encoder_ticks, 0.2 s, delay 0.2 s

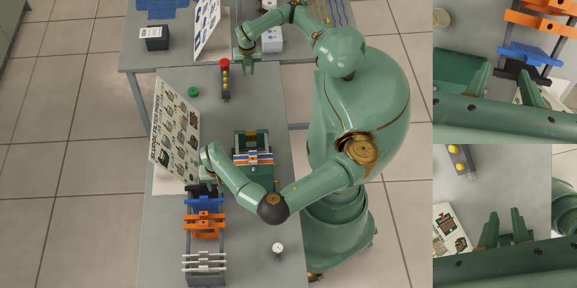R joints 50 72 -35 128 135 -134 9, 359 -344 240, -1 -1 -100, -100 0 1, 20. L joints 102 36 -104 96 122 -94 -3, 500 171 194, 0 -1 -100, 100 -1 0, 46. Torso joints 340. Base. Camera 423 970 1584, 5 -58 -81, -100 2 -7
2616,2872,1646,3509,3585,525,2147,20,3210,2457,863,3143,3431,984,2011,46,340,0,0,2048

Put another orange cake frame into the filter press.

2616,2873,1646,3509,3585,526,2147,20,3157,2480,893,2973,3417,977,1828,46,340,0,0,2048
